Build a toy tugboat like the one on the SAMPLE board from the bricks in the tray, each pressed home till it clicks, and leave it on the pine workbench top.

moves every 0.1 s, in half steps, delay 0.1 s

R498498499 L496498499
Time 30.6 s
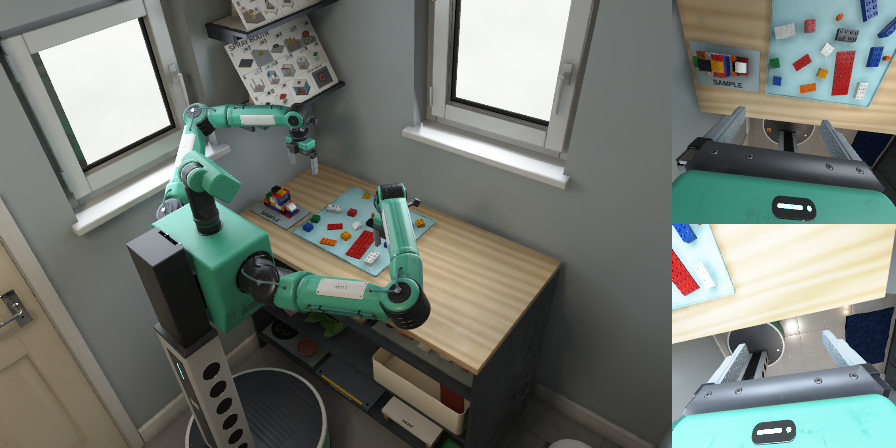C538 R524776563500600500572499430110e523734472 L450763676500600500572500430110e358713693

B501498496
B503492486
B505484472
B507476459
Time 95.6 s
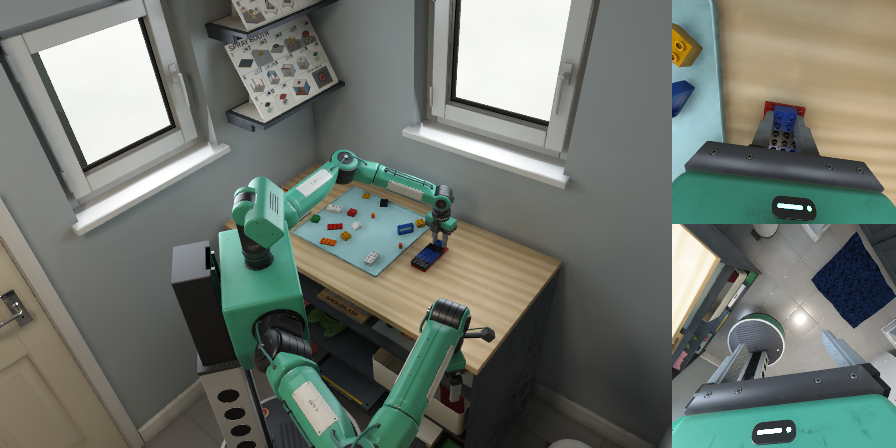C538 R545776446500600500520500402110e493734371 L573836638500600500574500433030e486752656

L497516501
hold
hold
L497506501
L497498501500502500510
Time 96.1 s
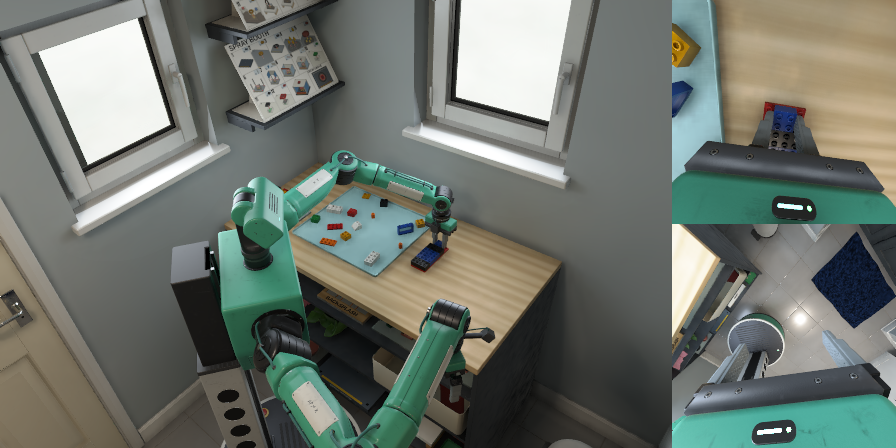C538 R545776446500600499520500402110e493734371 L573836638500600500574500433030e486752656

L498496499
L496496499500500500500
hold
L496492501
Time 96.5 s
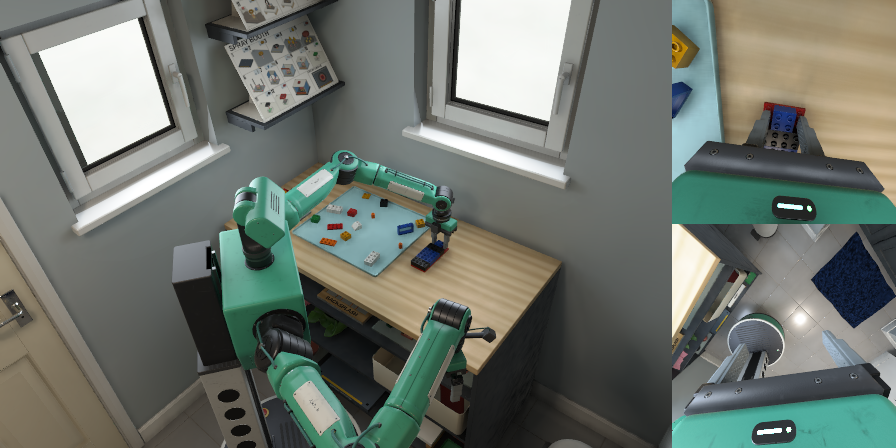C538 R545776447500600499520499402110e493734371 L573836638500600500574500433040e485752656

L496474501
L491454503500500500537
L458446507
L422450514500498500500e432468545
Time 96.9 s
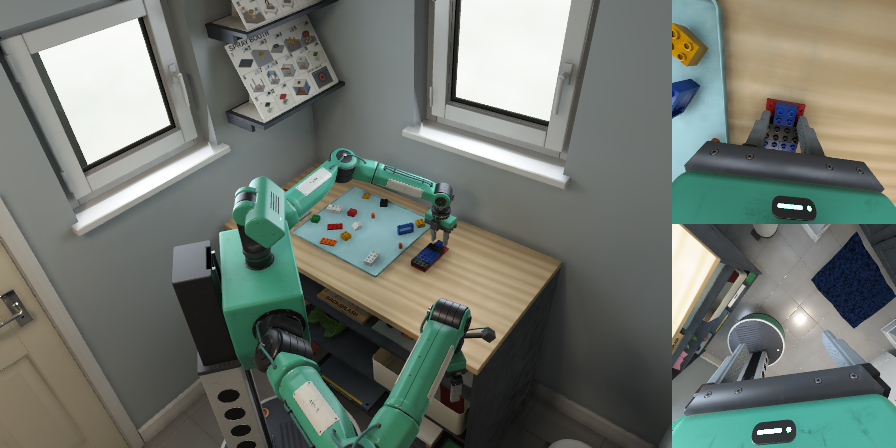C538 R545776446500600499520500402110e493734371 L570829639500600500574500433066e481748659

L394468519500494500500e412476555
L385486521500492500500e406488553
L385498521500492500500e401498549
L385500521499490502500e399506544
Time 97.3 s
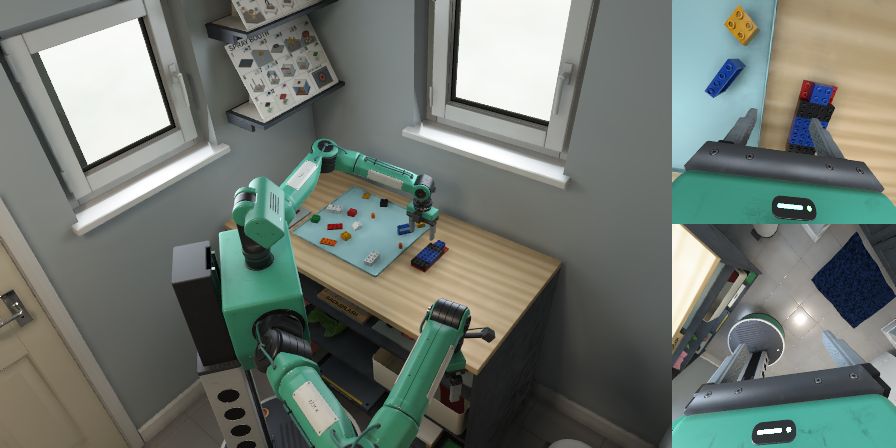C538 R545776447500600499520499402110e493734371 L551824642501600500577500436077e461745670

L386500519499490502500e396508539
L384500520499488502500
L384502520499488502500
L384500520500488500500
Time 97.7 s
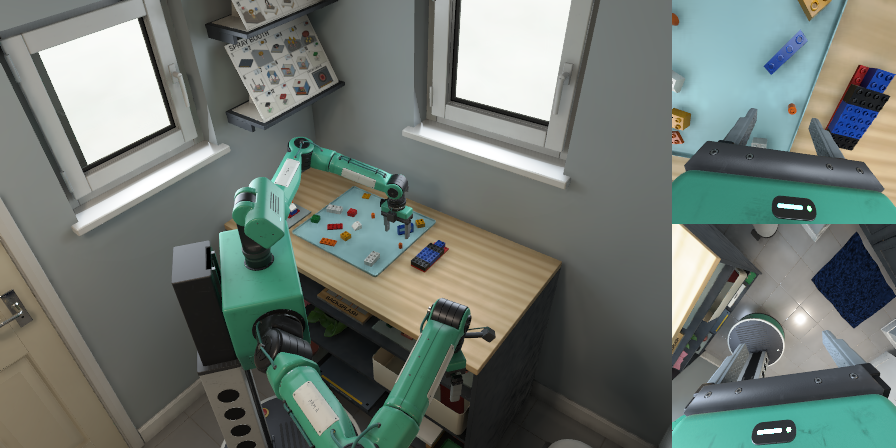C538 R545776447500600499520499402110e493734371 L524825647500600500582500443077e438748678

L384500520500488500500
L386500519499486502500
L386502519499486502500
L386506519499488502500
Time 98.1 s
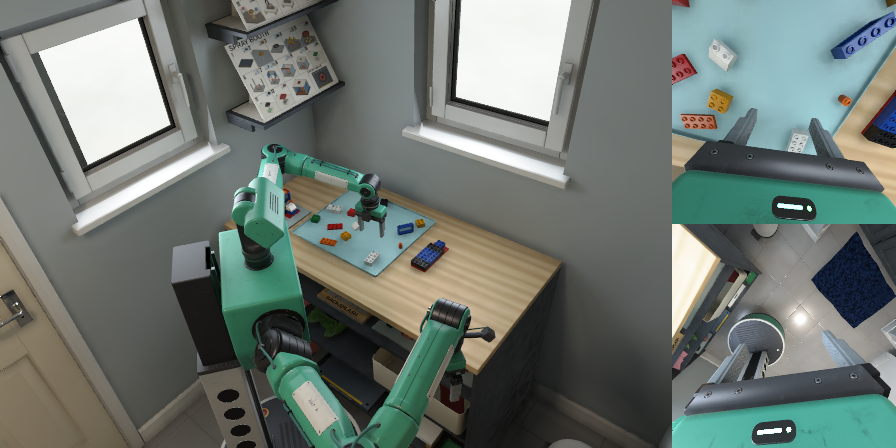C538 R545776447500600499520499402110e493734371 L504825650500600500586500450077e412756679

L386510519500490500500
L388512519500490500500e378552467
L391514518499492502500e381552460
L398514514499494502500e393548454
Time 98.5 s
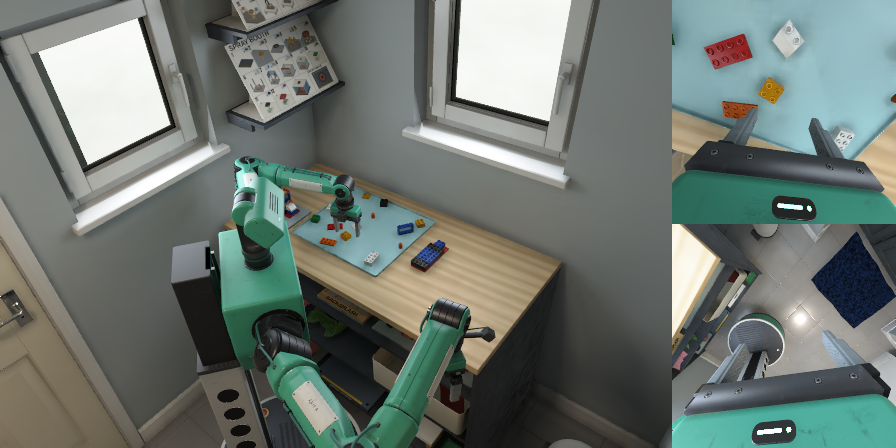C538 R545776447500600499520499402110e493734371 L478827655501600500590499457077e386767672

L420510511501496503500
L447506507502496501500
L475504504
L491500501
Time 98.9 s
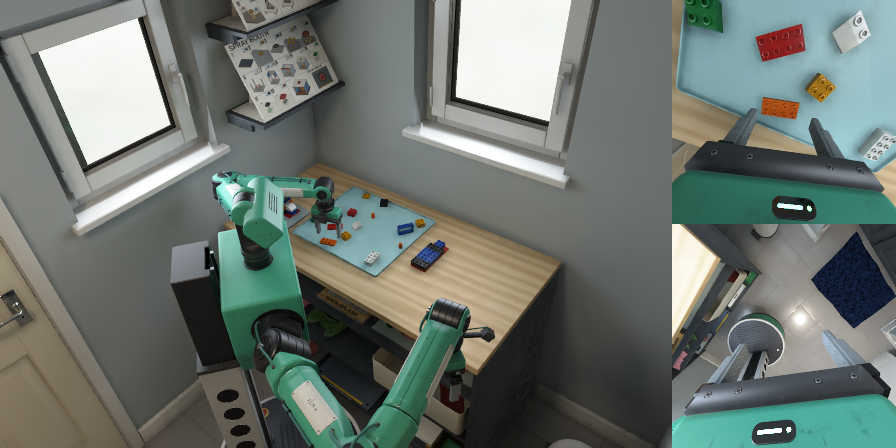C538 R545776447500600499520499402110e493734371 L466829657500600500591500459077e373771665

hold
hold
L498518499
L501536498499500502500
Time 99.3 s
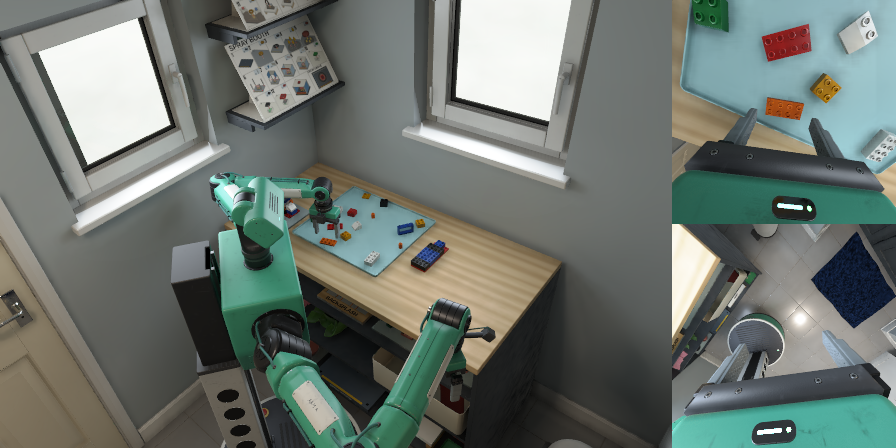C538 R545776447500600499520499402110e494734371 L466831657500600500591500459077e373771666

L501540498e513500506
L500532500e505502504
L497524501
L496516499
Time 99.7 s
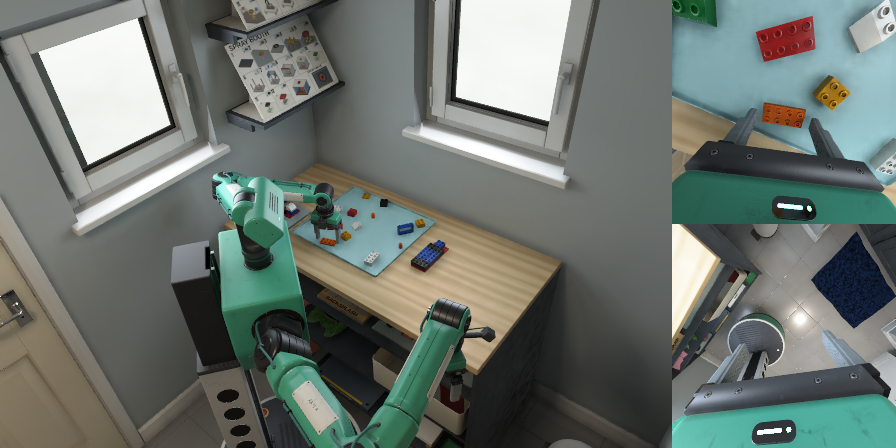C538 R545776447500600499520499402110e493734371 L466837657499600500591501459077e374770667

L499506497
hold
hold
L498498499501500498472
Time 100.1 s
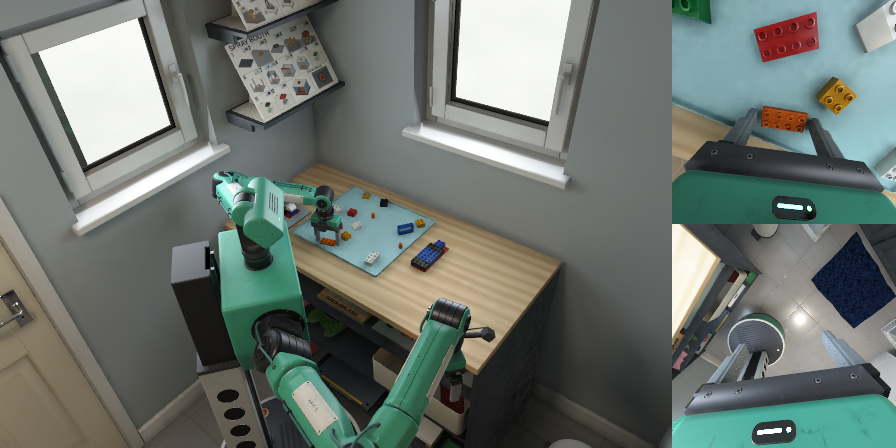C538 R545776447500600499520499402110e493734371 L466839657499600500591501459077e375770667

hold
hold
hold
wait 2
L498476499
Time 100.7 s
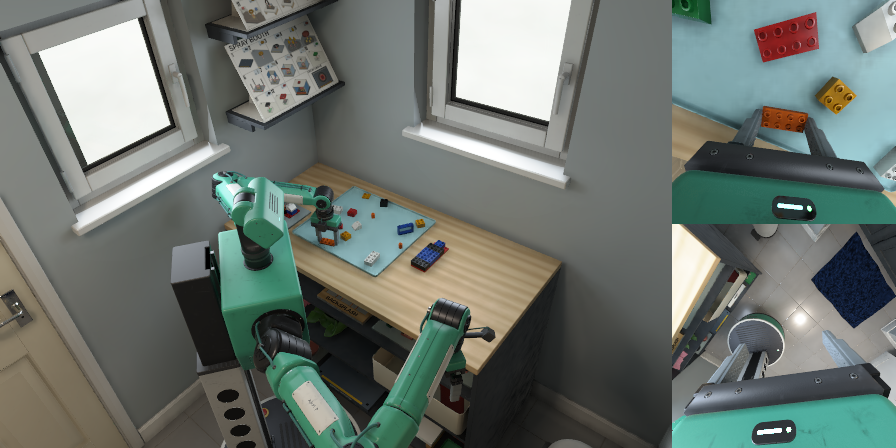C538 R545776447500600499520499402110e493734371 L466839657500600500591500459063e374770666

L503452497
L532444481
L566452467499502502500
L591472455499506502500
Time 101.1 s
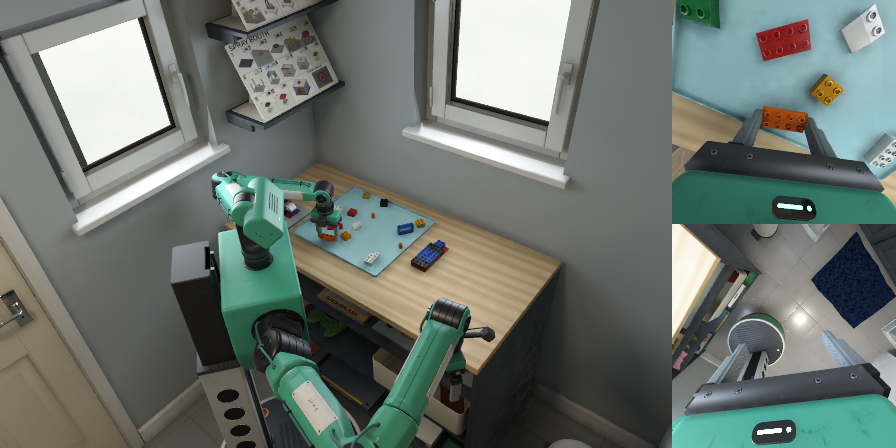C538 R545776447500600499520499402110e493734371 L472829654500600500591500459063e381768670

L601490452500508500500
L600498447499510497500
L600498447499510497500
L600498447499512497500e642448512
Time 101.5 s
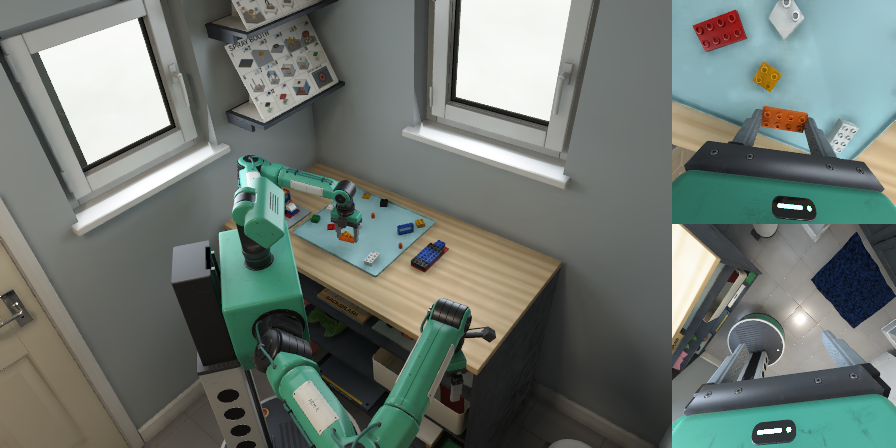C538 R545776447500600499520499402110e493734371 L491828645499600500589500454063e409757679

L602498448500514500500
L603496450501514498500
L602498448501514498500
L602498448501514498500e629468474
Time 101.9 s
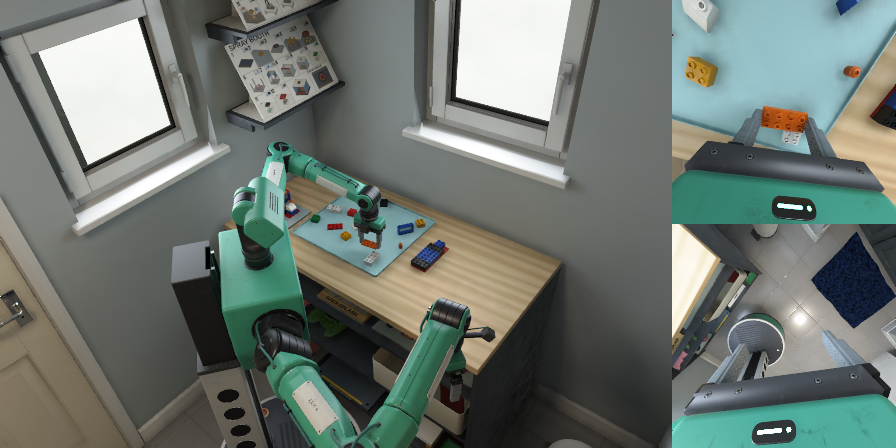C538 R545776447500600499520499402110e493734371 L512828634499600500584501446063e437748678

L600498447498514499500e623470466
L601498450498514499500
L601498450501512498500
L596500452501510498500
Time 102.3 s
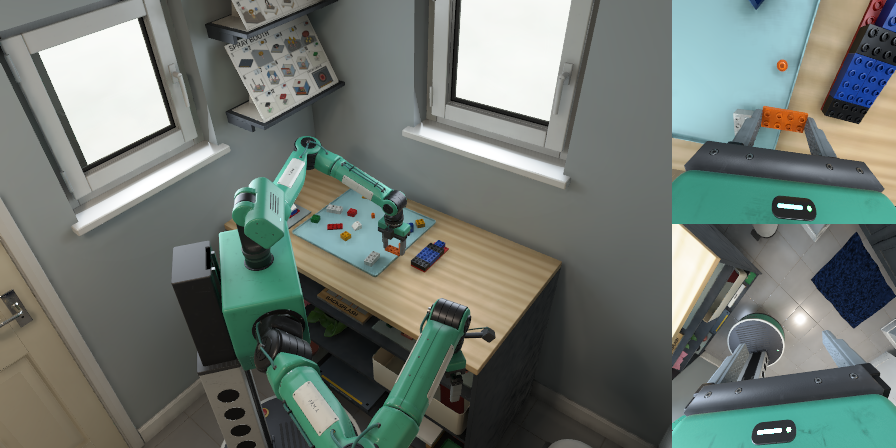C538 R545776447500600499520499402110e493734371 L537829622499600500577501437063e462744670

L587504453501508498500
L564510467499506497500
L538516481499504497500
L515512494500502500500
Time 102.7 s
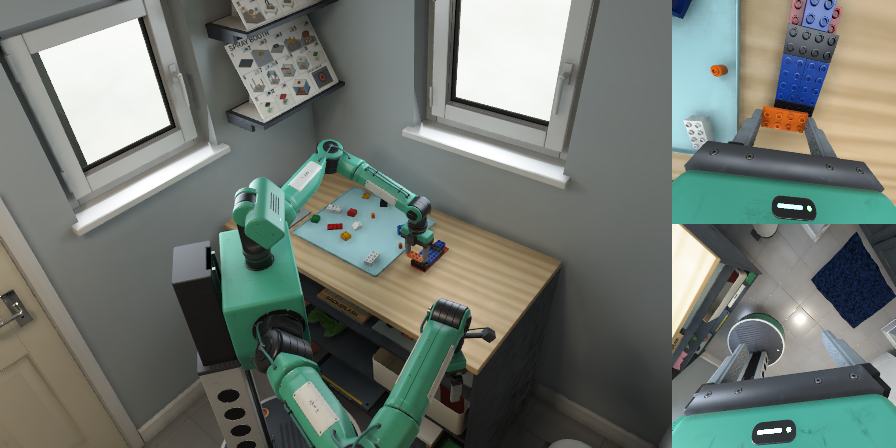C538 R545776446500600499520499402110e493734371 L551830615500600500574500433063e476745662

hold
hold
hold
hold
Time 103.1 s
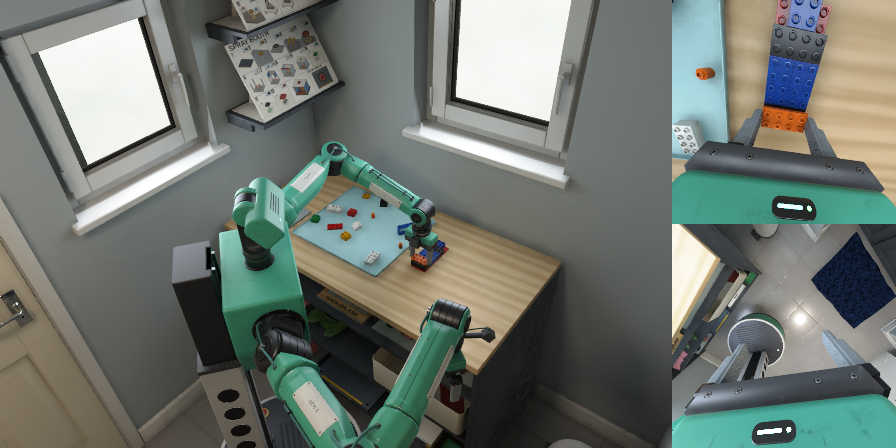C538 R545776446500600499520499402110e493734371 L552831615499600500574501433063e477745662

hold
L495498503
hold
hold
hold
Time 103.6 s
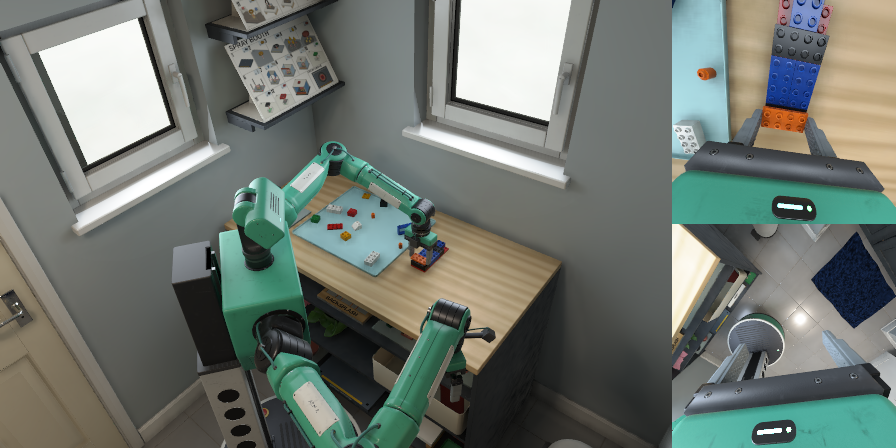C538 R545776446500600499520499402110e493734371 L551831615499600500574500433063e477745662

L500500500501502498500
L500502500e506494496
L498504499
L498504499
L498504499
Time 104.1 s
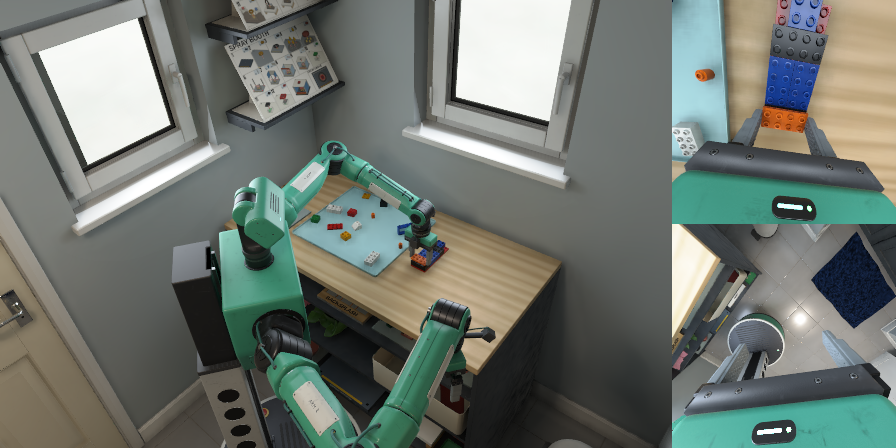C538 R545776446500600499520499402110e493734371 L551832615500600500574500432063e477745662

L498504499
L498508499
L497512501
L497520501
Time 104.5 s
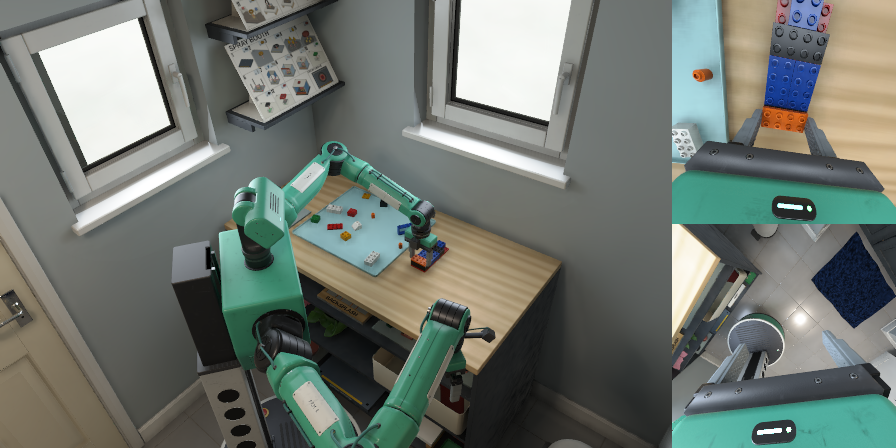C538 R545776446500600499520499402110e493734371 L552833615500600500574500432063e477745662

L497524501
L497526501
hold
hold
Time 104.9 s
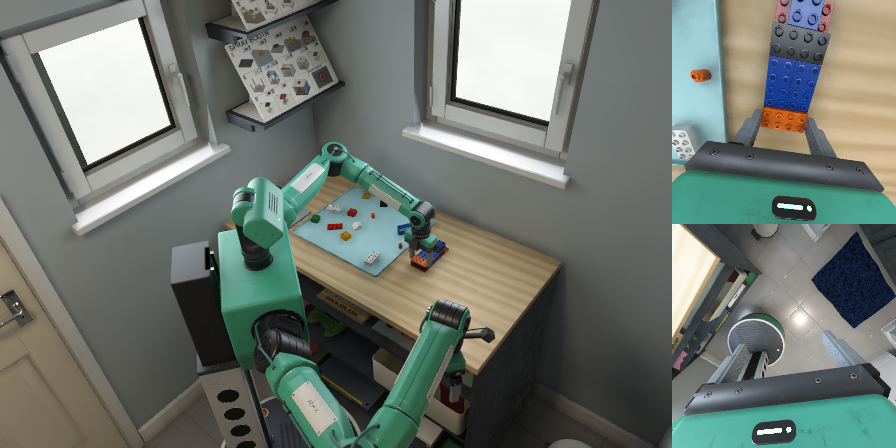C538 R545776446500600500520500402110e493734371 L552834615500600500574500432063e478746661

L497508501
L497498501498500499510
L497496501
hold
hold
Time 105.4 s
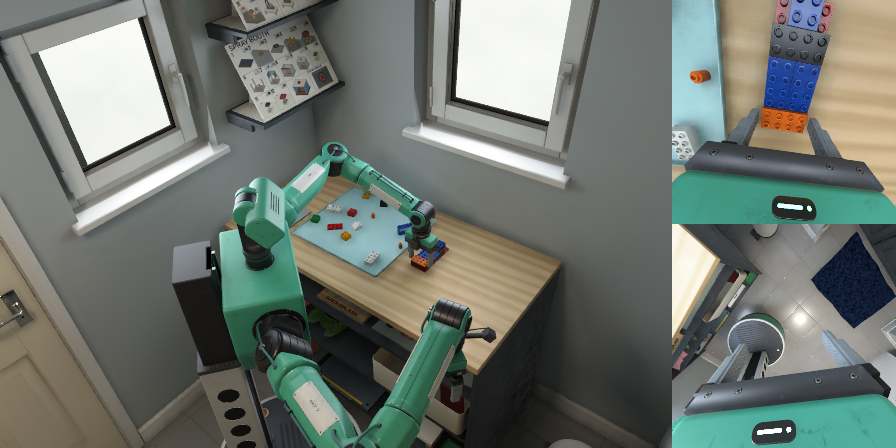C538 R545776447500600499520499402110e493734371 L552834615500600500574499432073e477746662

L496494501
L493478502
L484460509500500500473
L457460528500502500500
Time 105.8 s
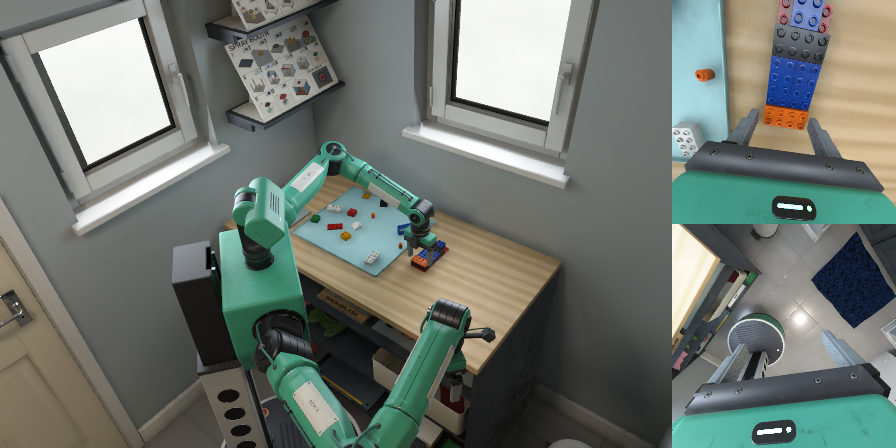C538 R545776446500600499520499402110e493734371 L550830615500600500574499432067e475744663

L428472550e428488539
L411486563500504500500
L409492564500504500500
L409500564500506500500
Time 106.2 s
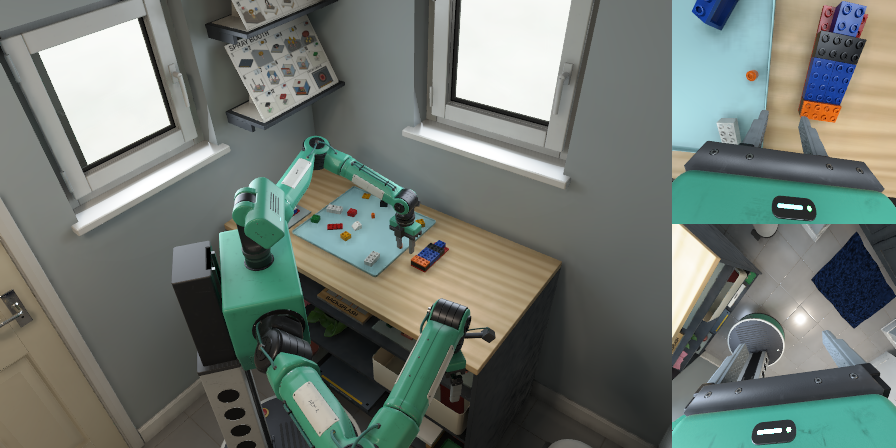C538 R545776447500600499520499402110e493734371 L534826627501600500572499430046e456744672

L409502562499506502500
L409504562501508503500
L409506562502508501500
L408506562500508500500
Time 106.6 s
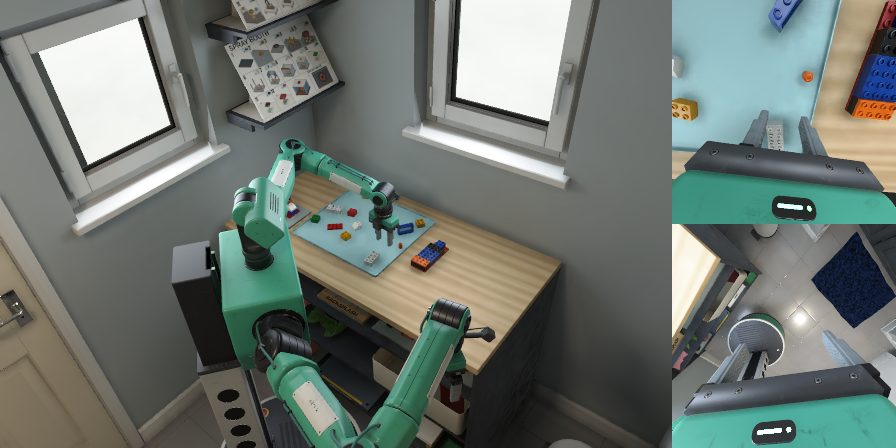C538 R545776447500600499520499402110e493734371 L513827642501600500568499426046e433750678

L408506562499506502500
L409506562499506502500
L411506563502506501500
L414506560502506501500
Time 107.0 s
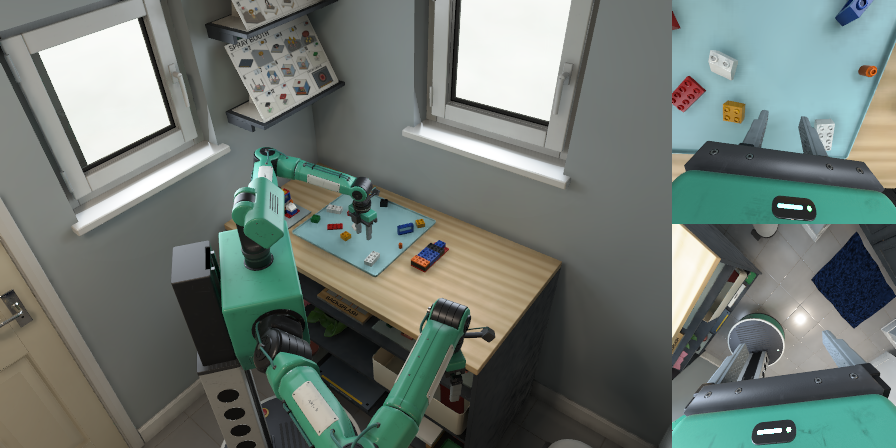C538 R545776447500600499520499402110e493734371 L497828653501600500564499424046e408758679

L418506555
L437504542499504502500e426530481
L459502528e454526487
L481500513e483512494
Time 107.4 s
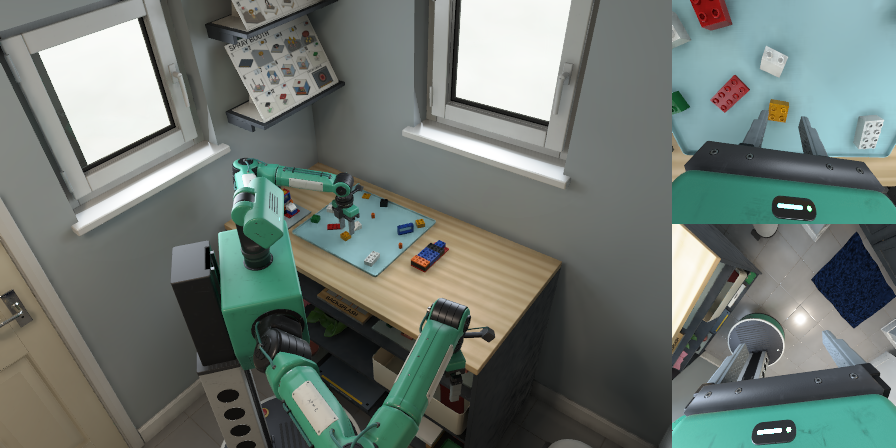C538 R545776447500600499520499402110e493734371 L484829662500600500562499422046e392764675

hold
hold
hold
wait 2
L499498497
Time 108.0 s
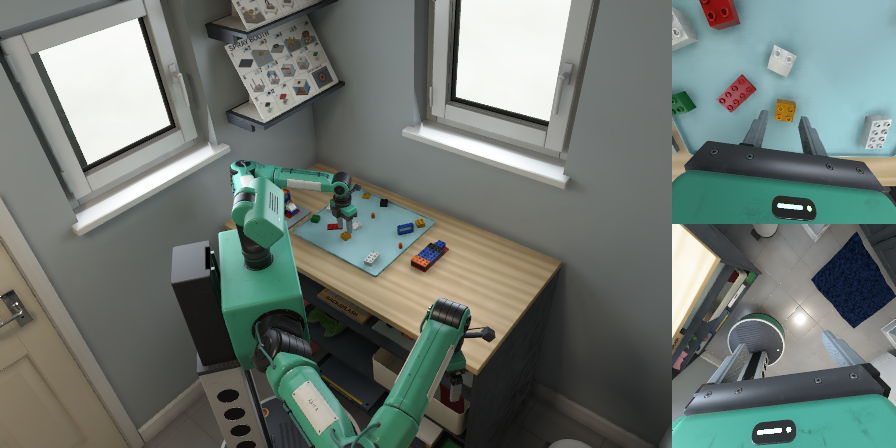C538 R545776447500600499520499402110e493734371 L483829663500600500562500422046e391765674

hold
L499496497
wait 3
L498522499501500498500
L499542497
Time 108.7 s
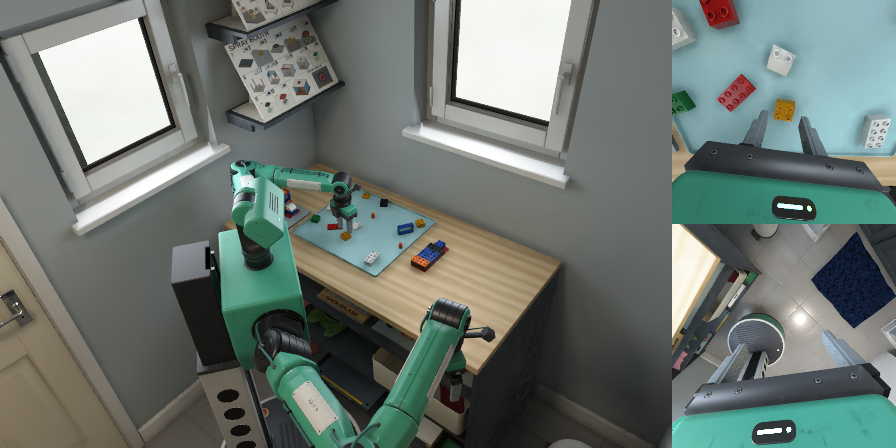C538 R545776447500600499520499402110e493734371 L483829662500600500562500422046e391764674

L498540499
L498524499
L500510500
hold
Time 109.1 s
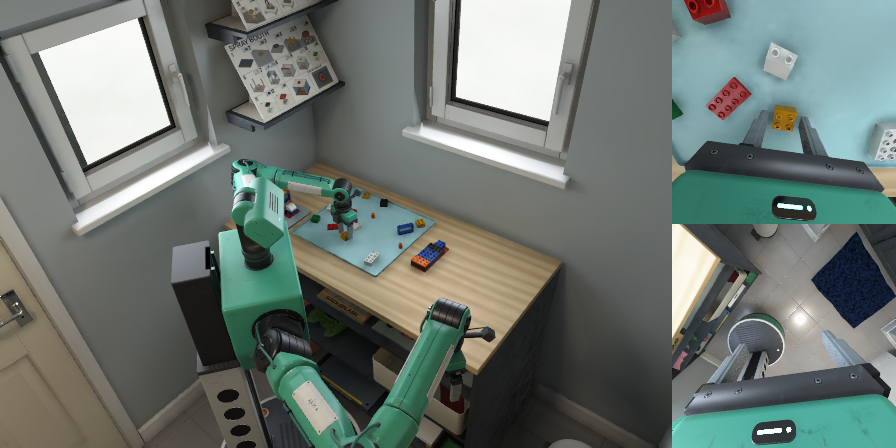C538 R545776447500600499520499402110e493734371 L484837662500600500562500422046e393764675

hold
L498498499500498500472
hold
hold
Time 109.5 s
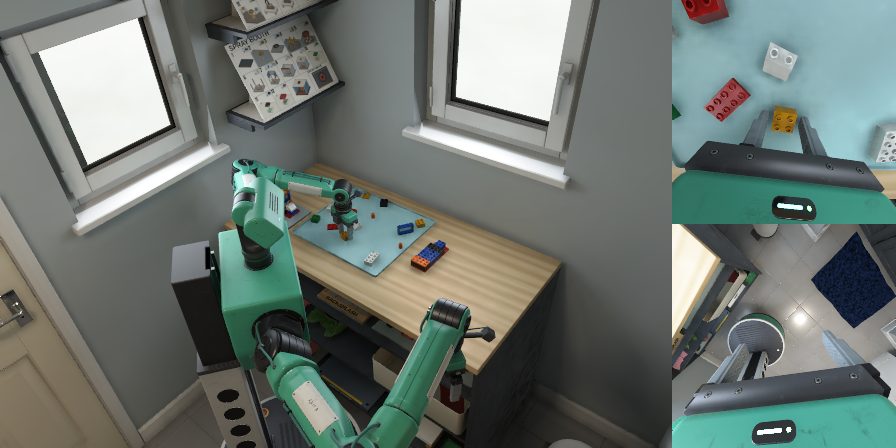C538 R545776447500600499520499402110e493734371 L484837663500600500563500422031e393764675

hold
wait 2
L499474497
L504450495
L529440482
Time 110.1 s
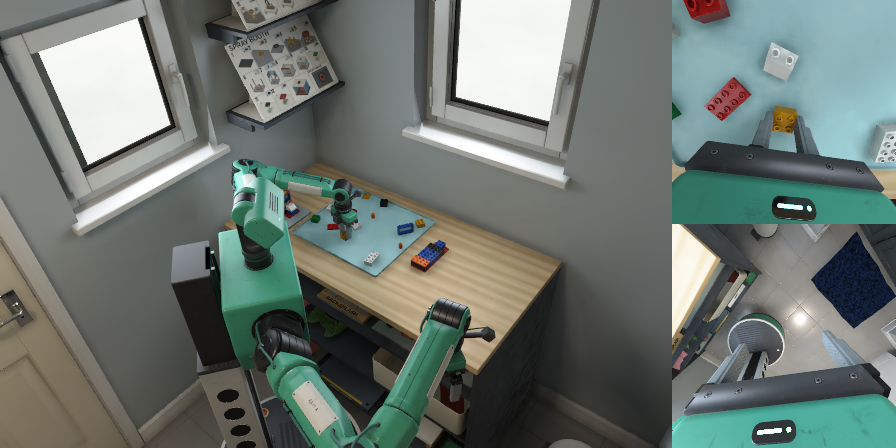C538 R545776447500600499520499402110e493734371 L484834662500600500563500422030e392764675

L559448469
L586466457500498500500
L599484451500496500500
L600496447500494500500
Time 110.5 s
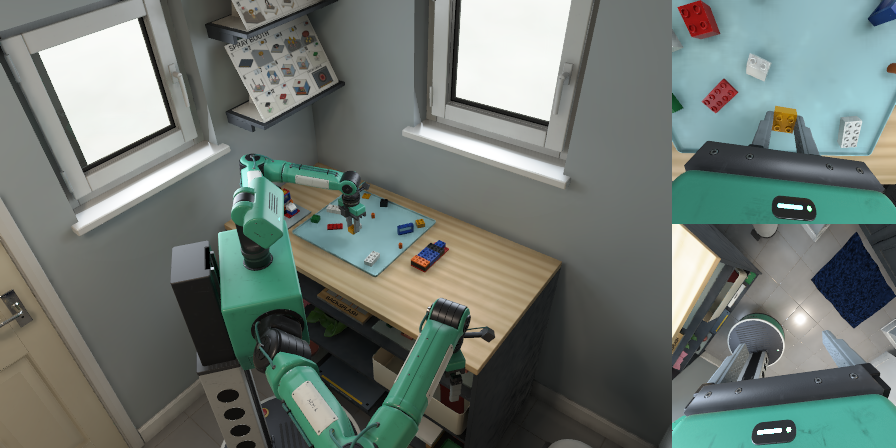C538 R545776447500600499520499402110e493734371 L497825656500600500564500423030e411756679

L598498448501494498500
L599498449501494498500e627460492
L599498449501492498500e623462485
L601496450501492498500e620468477
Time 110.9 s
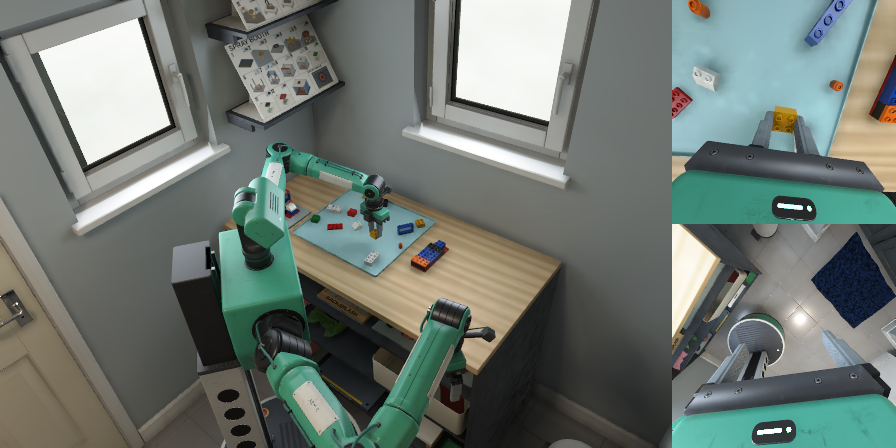C538 R545776447500600499520499402110e493734371 L518825645500600500567500426030e437748678

L600498447501492498500e618478470
L600496447500492500500e616482463
L599498449499494497500e611490457
L596500452499494497500e602494454
